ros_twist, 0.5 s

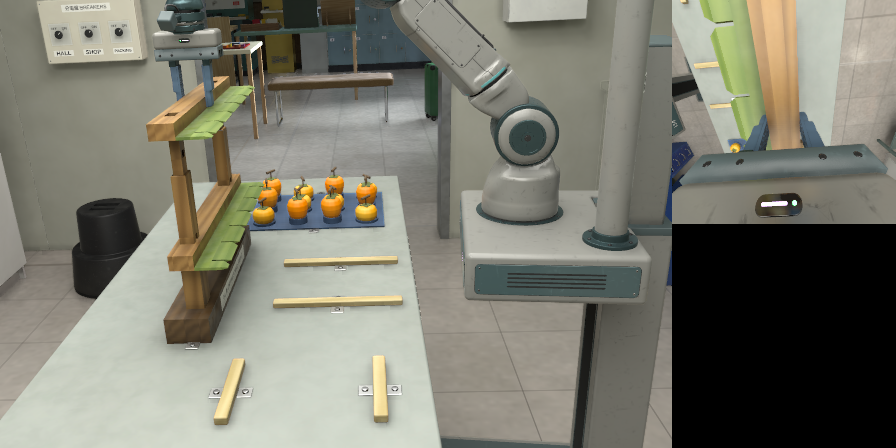R 650 122 369, 0 0 -100, 99 12 0, 40. Base. Camera 211 1263 581, 16 -92 -36, -99 -15 -5

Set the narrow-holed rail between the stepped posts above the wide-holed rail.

twist: {linear: {x: -0.001, y: -0.001, z: -0.034}, angular: {x: 0.00, y: 0.00, z: 0.00}}
gripper: {position: 0.030}
cmd_vel: {linear: {x: 0.000, y: 0.000}, angular: {z: 0.000}}
